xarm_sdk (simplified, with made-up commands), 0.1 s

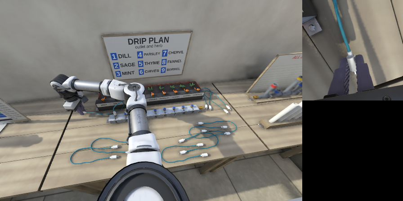R 733 341 34, 0 0 -100, -98 21 0, 12. Base. Head -9 46. Camera 249 -12 582, 68 -11 -72, -15 -99 0
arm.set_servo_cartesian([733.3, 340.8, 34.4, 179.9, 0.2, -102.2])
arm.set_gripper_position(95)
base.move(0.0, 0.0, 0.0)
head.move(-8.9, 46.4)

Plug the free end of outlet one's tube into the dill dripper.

arm.set_servo_cartesian([706.0, 340.1, 35.4, 179.4, -0.3, -82.7])
arm.set_gripper_position(0)
base.move(0.0, -0.2, 0.0)
